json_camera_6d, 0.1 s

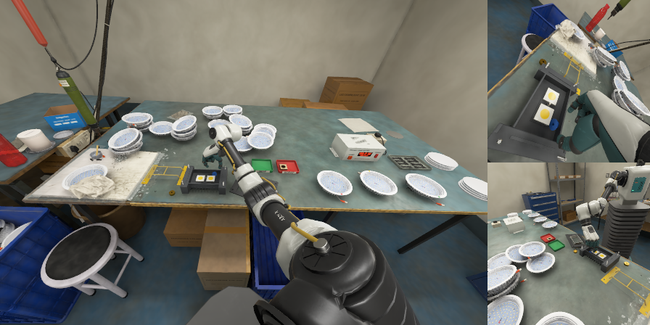R -151 18 816, 3 72 70, -99 -9 14, 31, tips 15 17 125, 15 82 126, 6 43 74, -10 40 66, -21 39 60. Base. Head -45 38. Camera 643, 5 -75 -66
{"arm": {"position": [-0.151, 0.018, 0.816], "rotation": [-0.161, 0.690, -0.706, -0.987, -0.090, 0.136], "gripper": 0.031, "thumb": [0.015, 0.017, 0.125], "index": [0.015, 0.082, 0.126], "middle": [0.006, 0.043, 0.074], "ring": [-0.010, 0.040, 0.066], "little": [-0.021, 0.039, 0.060]}, "base": [0.000, 0.000, 0.000], "head": [-0.784, 0.662]}

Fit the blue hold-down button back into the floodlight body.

{"arm": {"position": [-0.154, 0.019, 0.815], "rotation": [-0.029, 0.723, -0.690, -0.998, 0.024, 0.067], "gripper": 0.024, "thumb": [0.015, 0.019, 0.125], "index": [0.015, 0.075, 0.126], "middle": [0.006, 0.043, 0.074], "ring": [-0.010, 0.041, 0.066], "little": [-0.021, 0.039, 0.060]}, "base": [0.000, 0.000, 0.000], "head": [-0.784, 0.661]}
